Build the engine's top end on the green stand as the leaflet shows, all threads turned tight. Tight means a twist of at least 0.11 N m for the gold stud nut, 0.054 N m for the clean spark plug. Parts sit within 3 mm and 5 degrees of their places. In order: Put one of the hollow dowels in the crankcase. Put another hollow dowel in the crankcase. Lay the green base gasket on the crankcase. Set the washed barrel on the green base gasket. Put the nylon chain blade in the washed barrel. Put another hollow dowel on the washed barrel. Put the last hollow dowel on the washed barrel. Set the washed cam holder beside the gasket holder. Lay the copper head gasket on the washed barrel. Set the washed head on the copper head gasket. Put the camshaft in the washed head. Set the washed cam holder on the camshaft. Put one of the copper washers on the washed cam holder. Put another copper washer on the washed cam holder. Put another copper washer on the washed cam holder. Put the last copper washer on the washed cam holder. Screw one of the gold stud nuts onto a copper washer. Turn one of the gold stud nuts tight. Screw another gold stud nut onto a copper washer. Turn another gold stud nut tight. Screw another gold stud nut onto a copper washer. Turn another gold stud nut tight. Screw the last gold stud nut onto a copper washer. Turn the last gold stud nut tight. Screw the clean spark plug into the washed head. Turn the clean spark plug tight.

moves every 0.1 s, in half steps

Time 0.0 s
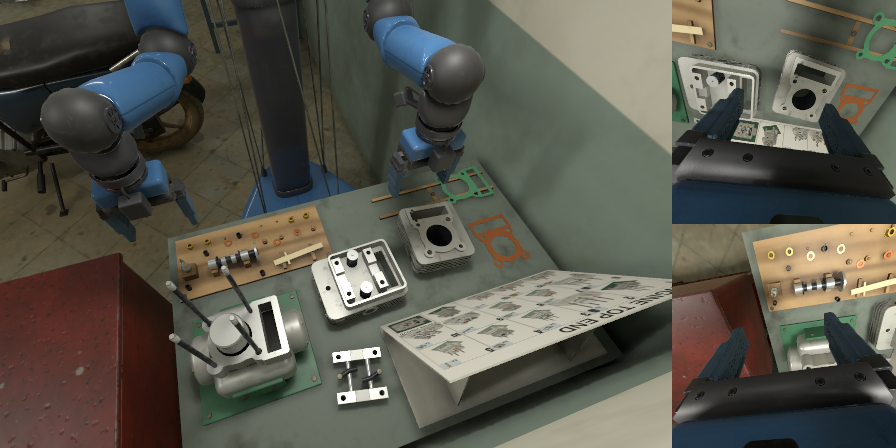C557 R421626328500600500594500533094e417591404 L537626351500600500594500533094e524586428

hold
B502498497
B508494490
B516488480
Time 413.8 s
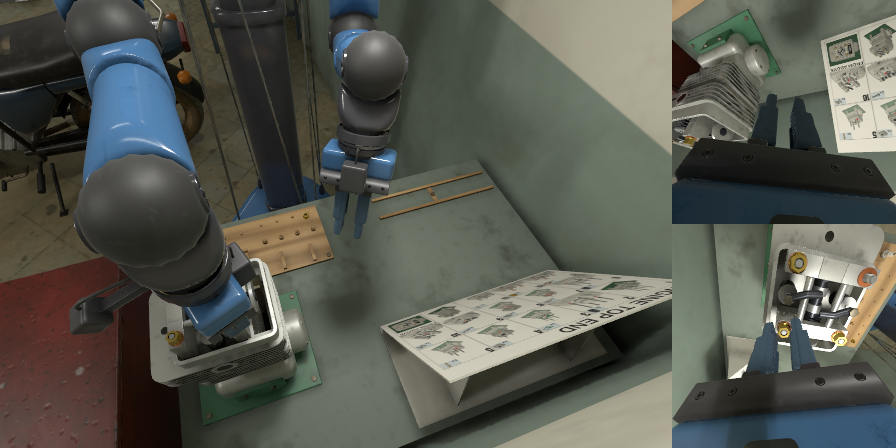C557 R465604279500600500429500571020e430555351 L502610315489591459597500475020e506588413

R500500500501420498500
R499500502500462500500
hold
hold
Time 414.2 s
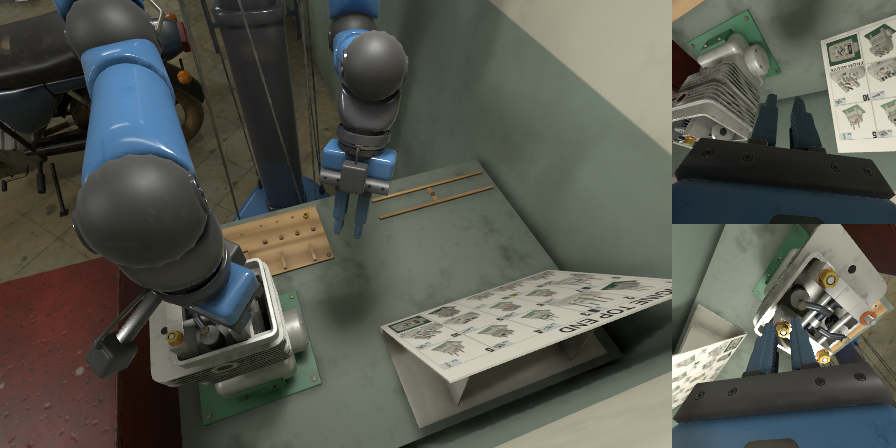C557 R465604280500600500408500540020e430555351 L502610315489591459597500475020e506588413

hold
R500500500500500500489
hold
hold
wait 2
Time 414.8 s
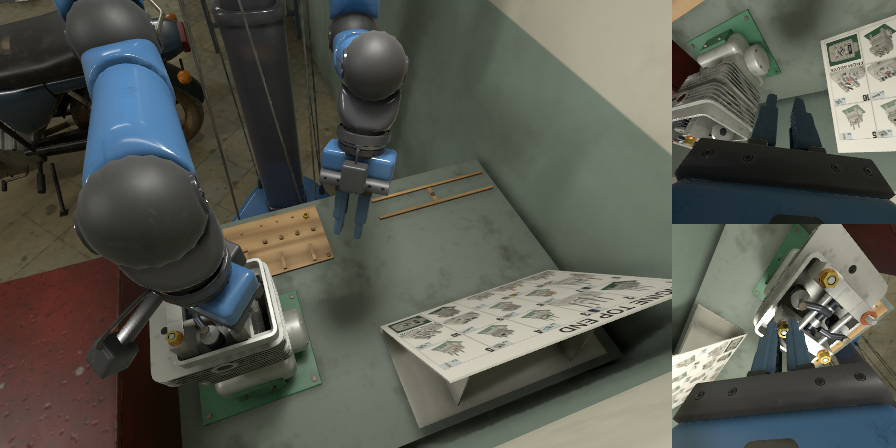C557 R465604280500600500408500540013e430555351 L502610315489591459597500475020e506588413

hold
R500498500500524500500
R500498500500566500495
R500498500500594500500
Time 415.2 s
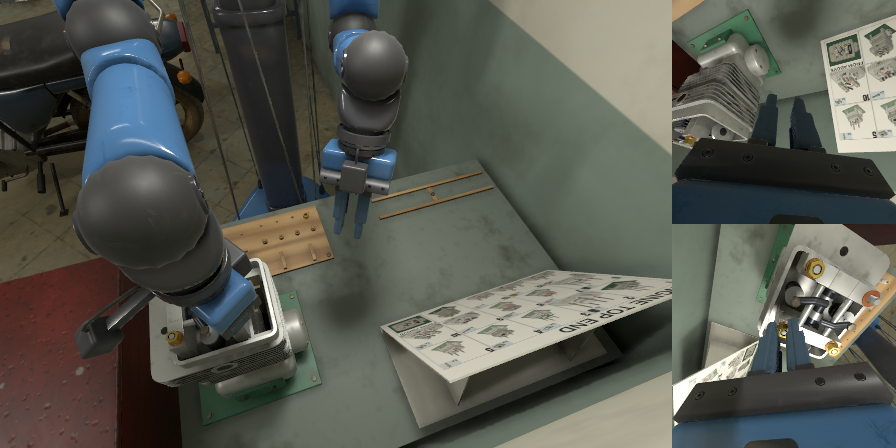C557 R465604280500600501426500568013e430555350 L502610315489591459597500475020e506588413

R500498500499602502500
R500498500499604502500
R500498500500604500500
R500498500500604500500
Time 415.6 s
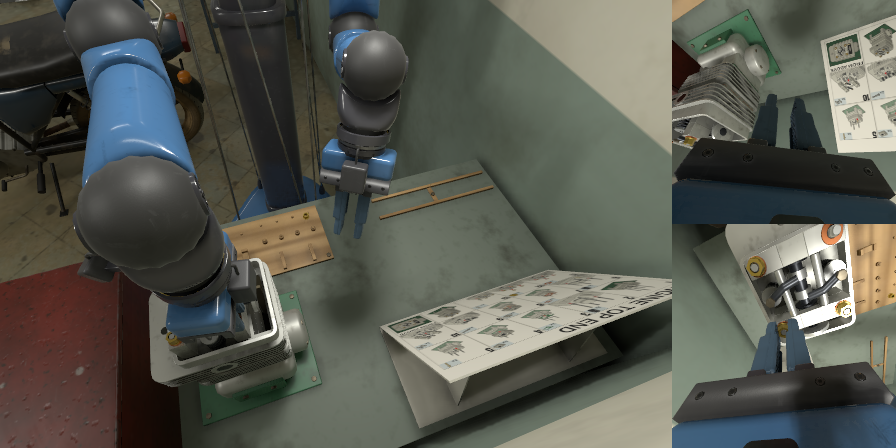C557 R465604279500600501497499600013e430555350 L502610315489591459597500475020e506588413

R499498502499604502500
R499498502499604502500
R499498502500604500500
R499498502500604500500
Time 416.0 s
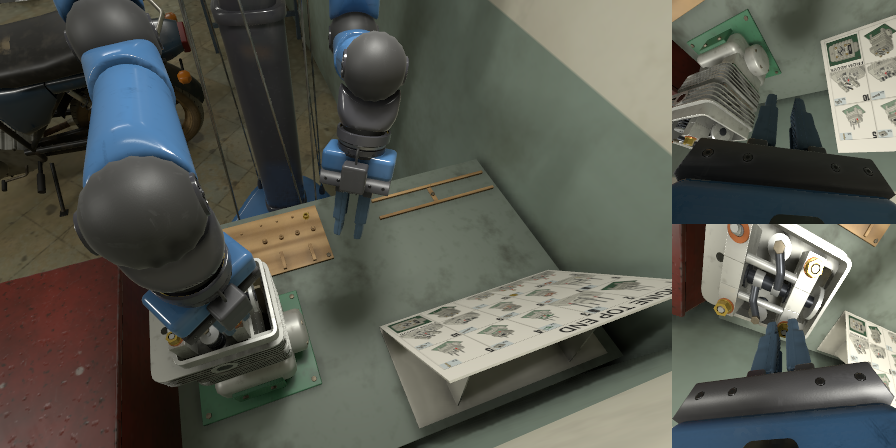C557 R465604279500600500570500572013e430555351 L502610315489591459597500475020e506588413

R499498502500602500500
R499498502500602500500
R499498502499604502500
R499498502499604502500
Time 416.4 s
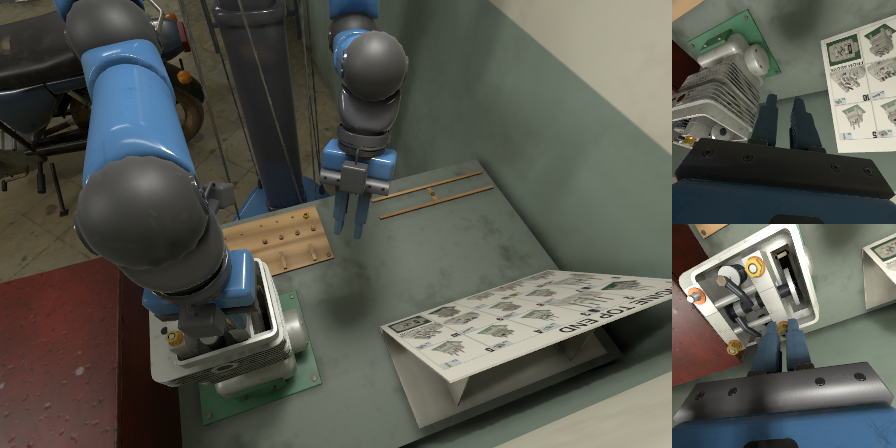C557 R465604279500600500600500501013e430555351 L502610315489591459597500475020e506588413

R499498502500604500500
R499498502500604500500
R499498502500604500500
R499498502499602502500
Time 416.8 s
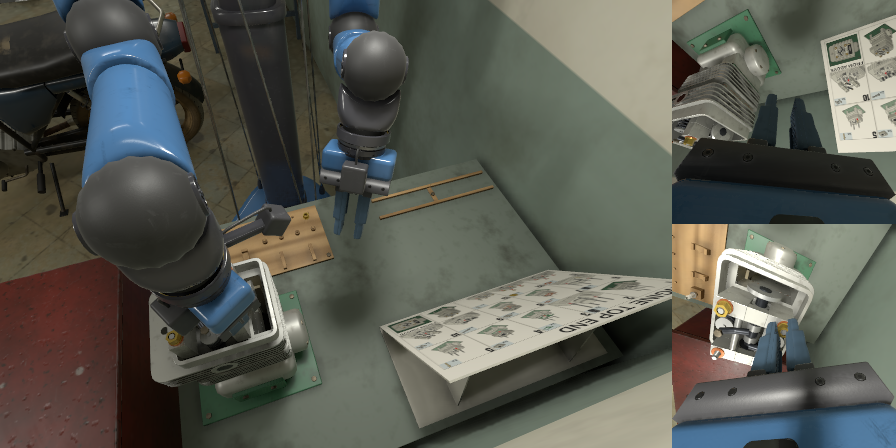C557 R465604279500600500570500429013e430555351 L502610315489591459597500475020e506588413

R500500500499602502500
R500500500500604500500
R500500500500604500500
R500500500500604500500
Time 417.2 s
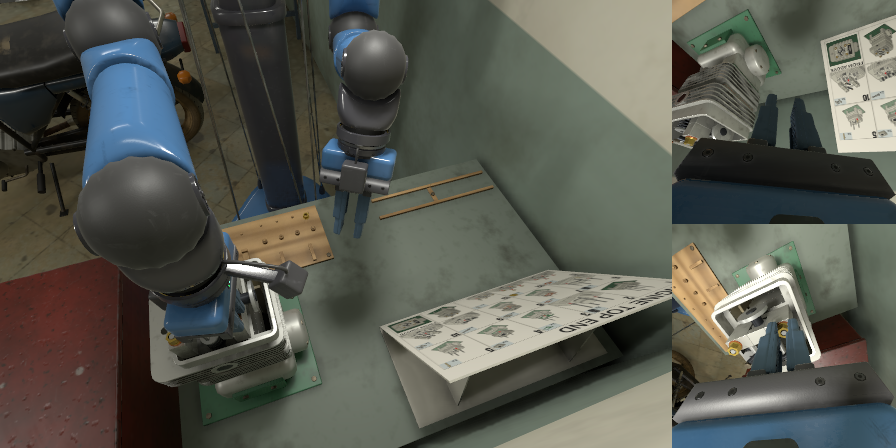C557 R465604279500600501499501400013e430555350 L502610315489591459597500475020e506588413

R500500500500604500500
R500500500499604502500
R500500500499604502500
R500500500500582500500
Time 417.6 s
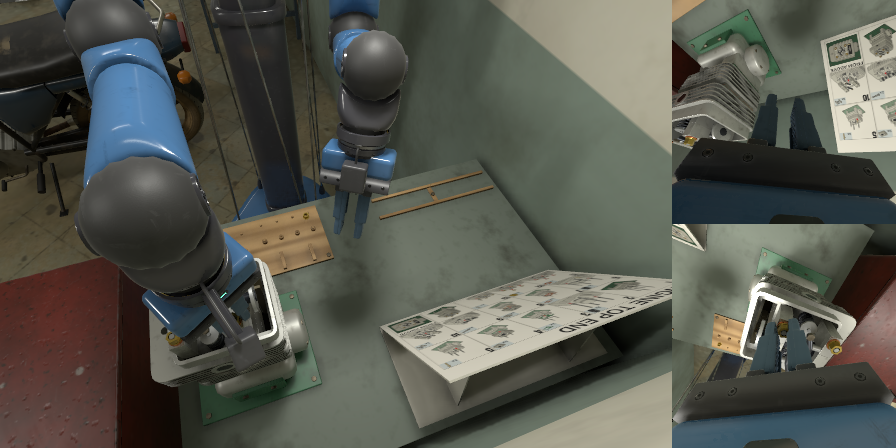C557 R465604279500600501430500429014e430555350 L502610315489591459597500475020e506588413

R499500502500540500500
hold
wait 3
R500500500500500500510
R500500500500500500506
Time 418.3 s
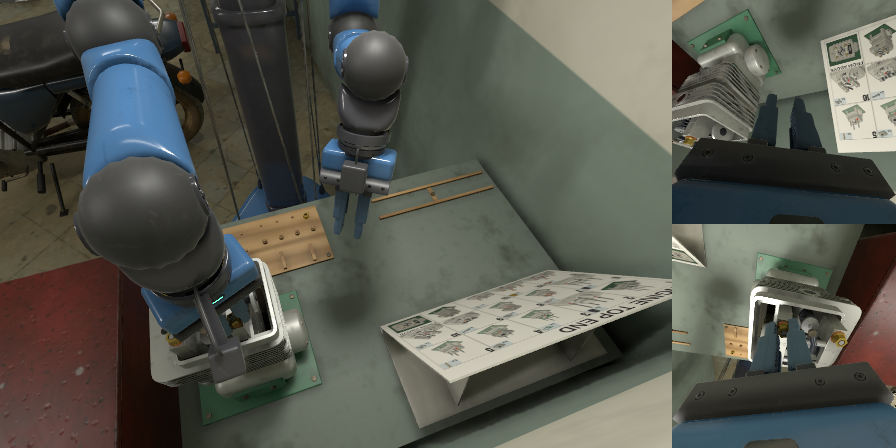C557 R465604279500600500423500436014e430555350 L502610315489591459597500475020e506588413

hold
hold
R500498500
hold
R499498502500476500500
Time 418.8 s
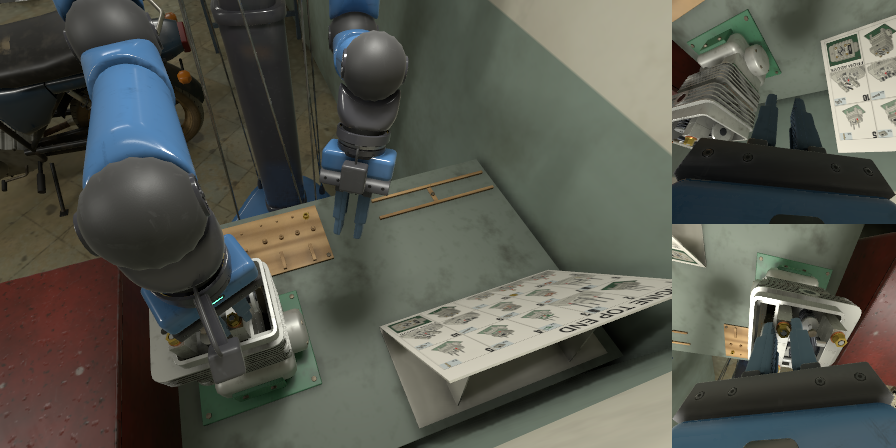C557 R465604279500600501423500436020e430555350 L502610315489591459597500475020e506588413

R499496502500434500500
R500494500500406500500
R500494500500398500500
R500496500500396500500
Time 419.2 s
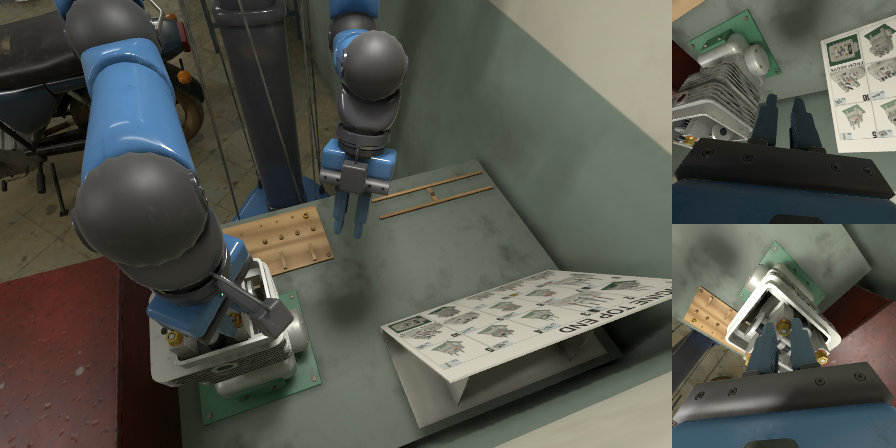C557 R465603280500600500475500403020e430555350 L502610315489591459597500475020e506588413

R500496500501394498500
R500496500501394498500
R500494500500396500500
R499494502500396500500
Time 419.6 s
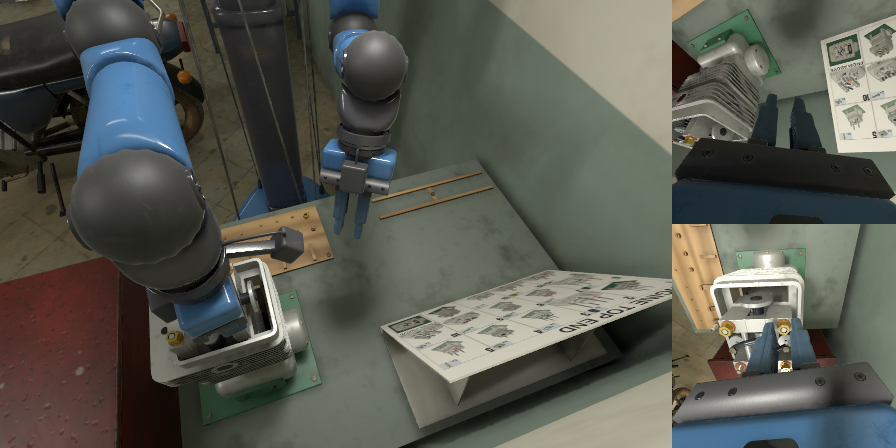C557 R465602279500600500544500410020e430555350 L502610315489591459597500475020e506588413

R500494500500396500500
R500496500500396500500
R502496501500396500500
R499496502500396500500
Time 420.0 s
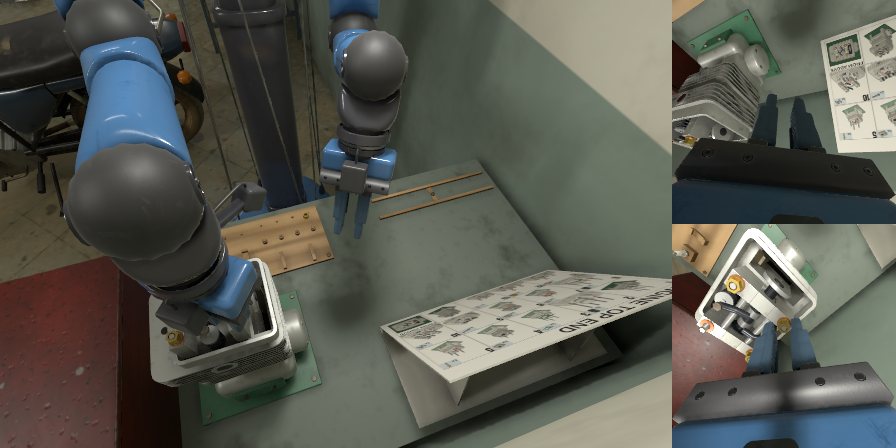C557 R465601279500600500598500479020e430555350 L502610315489591459597500475020e506588413

R499494502502396501500
R500496500502422501500
R500498500500462500500
hold
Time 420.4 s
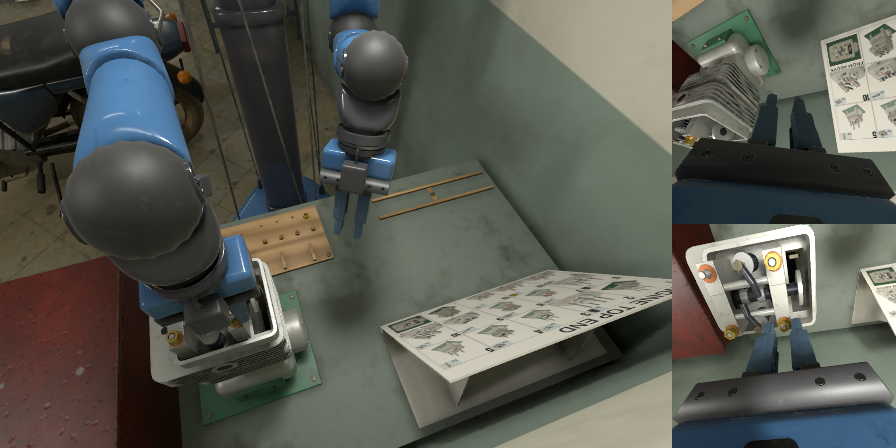C557 R465601280500600500594500535020e430555350 L502610315489591459597500475020e506588413

hold
hold
R497486503 L495512511502496501500
R490476504498500499500 L489528526506492500500
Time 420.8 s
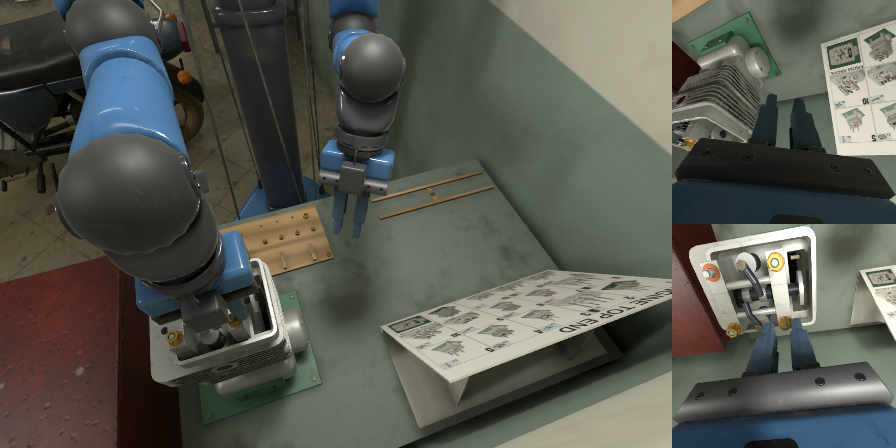C557 R464599280500600500594500535020e430555350 L501612317490591460597501477020e505588414

R469478513493498495500 L482550544511486500500
R445486523490496494500 L475566561515482500500
R424490532486494492500 L470574570515480500500
R412494536484492491500 L466578573517480500500
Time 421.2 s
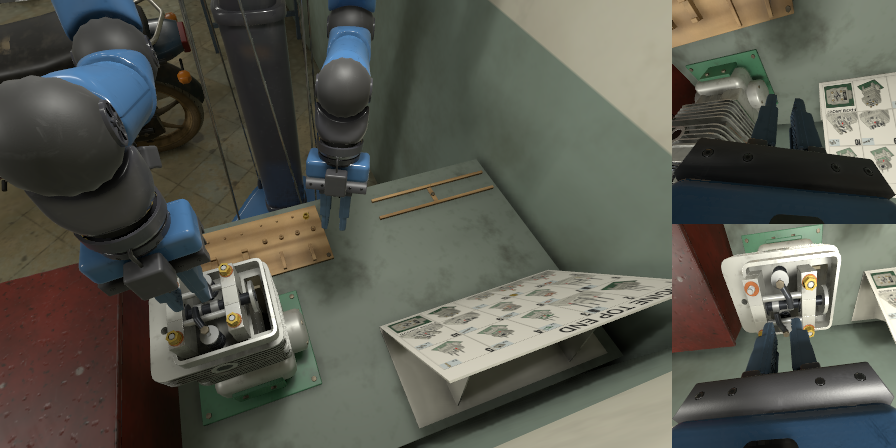C557 R451595285506599491592498539020e422565358 L495627330495595470600502491020e505589424

R406502535482492491500 L468578573517480500500
R406508535482492491500 L471578572517478500500
R411518533483492493500 L470580570517478500500
R412526531485490494500 L470580570517480500500
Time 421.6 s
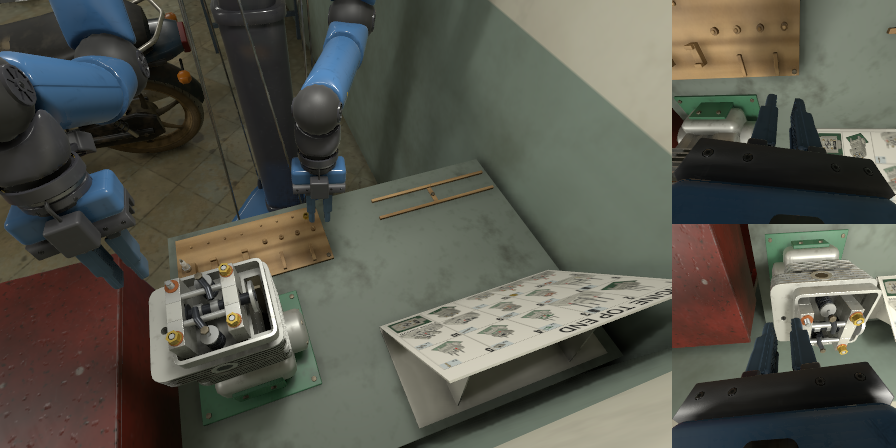C557 R430598292513597478589498545020e409578372 L488645346499598482600503508020e506589434

R414532532487492495500 L470576570517480500500
R416536533487494495500 L469576572517478500500
R419540530487494495500 L470576570516480502500
R427540526485494494500 L471570566516482502500
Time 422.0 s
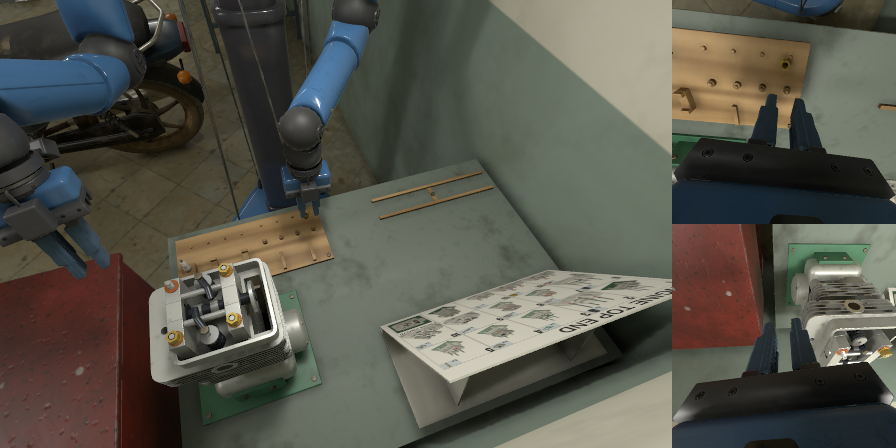C557 R412606299519593469587499550020e400585388 L481663362500600495597501524020e508589438

R447532519487496495500 L478552549513484501500
R467520512492498499500 L487532531508490501500
R484510507496498500500 L494516515
hold
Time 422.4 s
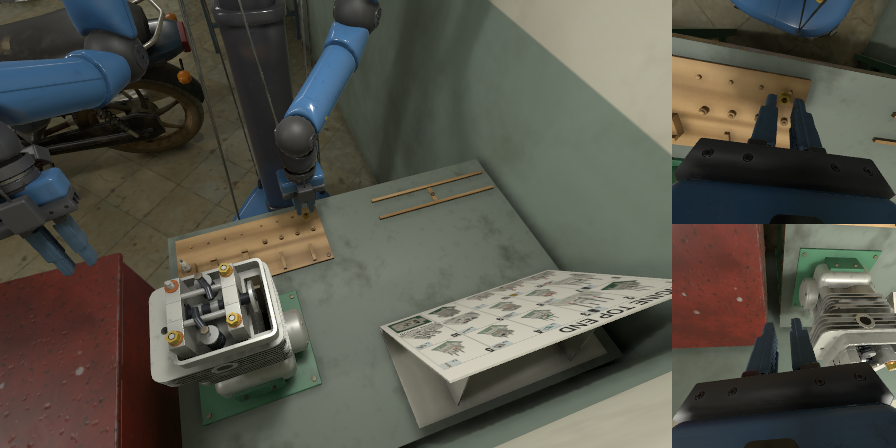C557 R405610301522591464585500552020e397587396 L478669368500600500595500530020e509589439

R501500498
hold
hold
hold
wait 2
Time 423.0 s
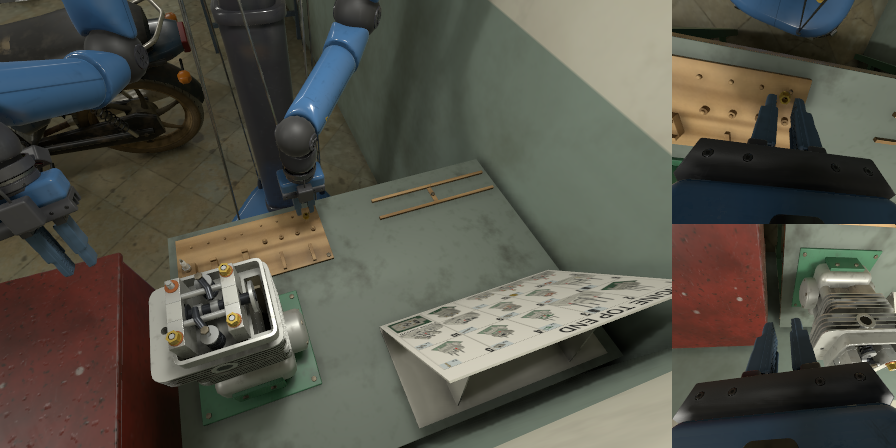C557 R405610301522591464585500552020e397587396 L478669368500600500595500530020e509589439

hold
L498502499500504500500
L498502499500510500500
L500502500500516500500
L502504501500520500500
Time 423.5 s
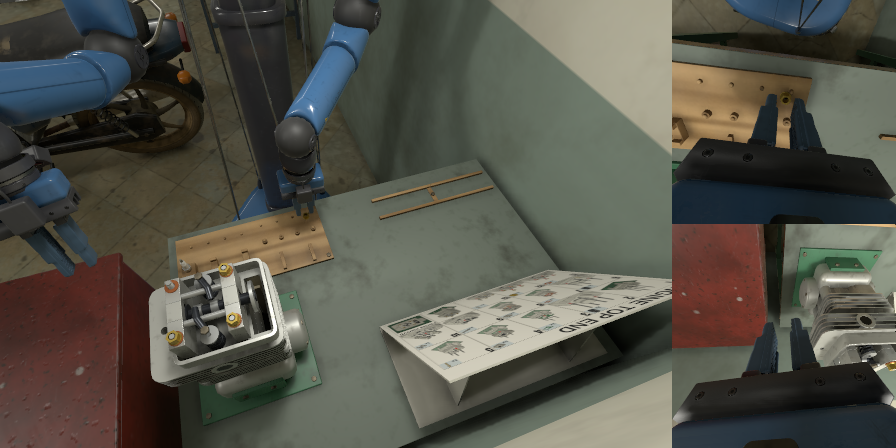C557 R405610301522591464585500552020e397587396 L478669368500600500597500523020e509589438

L502506501500522500500
L500504500500522500500
L500504500500522500500
L500504500500522500500
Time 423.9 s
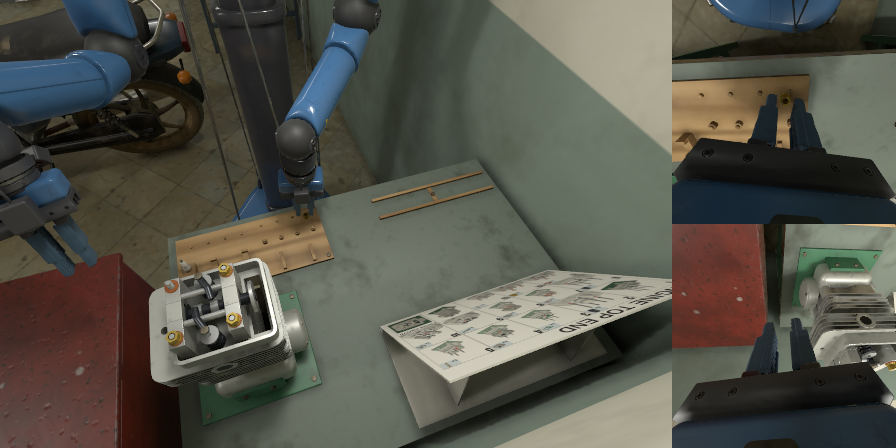C557 R405610301522591464585500552020e397587396 L478670368500600500600500506020e508589438

L500504500500520500500
L502506501500520500500
L502506501500522500500
L500504500500520500500
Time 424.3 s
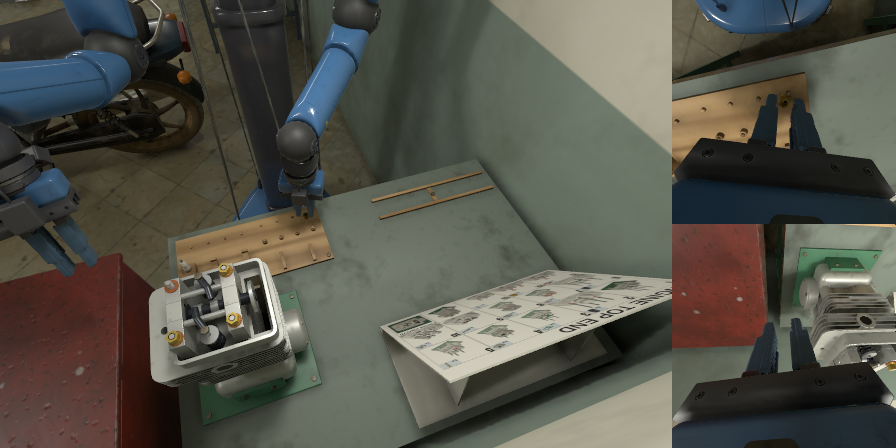C557 R405610301522591464585500552020e397587396 L479672368500600500600500492020e508589438

L501506498500518500500
L500510500500516500500
L500514500
L500516500
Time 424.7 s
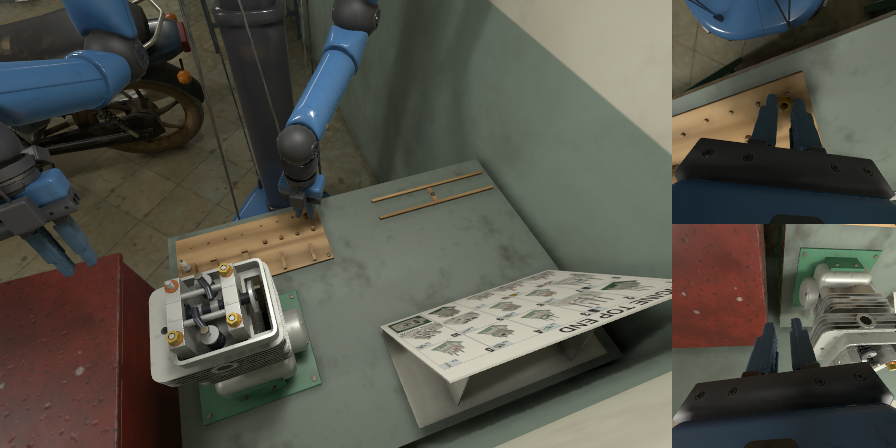C557 R405610301522591464585500552020e397587396 L478674367500600500598500479020e508589437

L500510500
hold
hold
L500500500500500500488
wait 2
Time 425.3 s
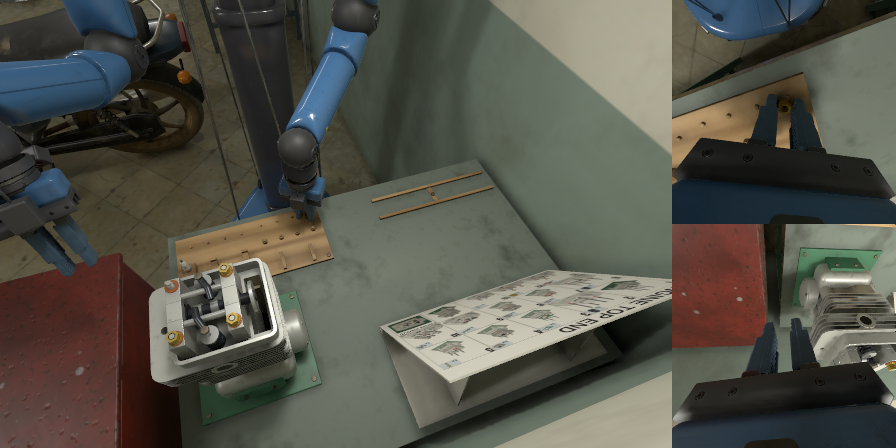C557 R405610301522591464585500552020e397587396 L479676367500600500598500479020e508589436

hold
hold
hold
L500498500500500500495
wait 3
L501484503
